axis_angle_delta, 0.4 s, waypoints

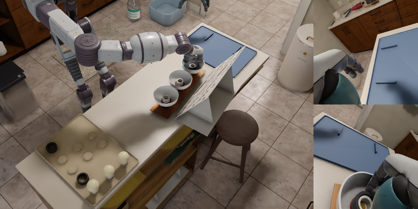R 687 354 93, 0 0 -100, 3 100 0, 35, tips 21 20 153, 21 96 155, 8 54 92. L 383 612 195, 0 0 -100, -71 -71 0, 119, tips 22 22 148, 30 -138 149, 6 -138 150. Camera 1557 -551 1267, -50 38 -78, 60 80 0

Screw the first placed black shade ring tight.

right position: 0.0 0.1 0.0; rotation: -0.01 0.00 1.00 33.7; gripper: 3.2; thumb: 0.0 0.3 0.0; index: 0.0 -0.4 0.0; middle: 0.0 0.0 0.0
left position: -0.1 0.1 0.0; rotation: -0.83 -0.55 0.07 0.1; thumb: 0.0 0.0 0.0
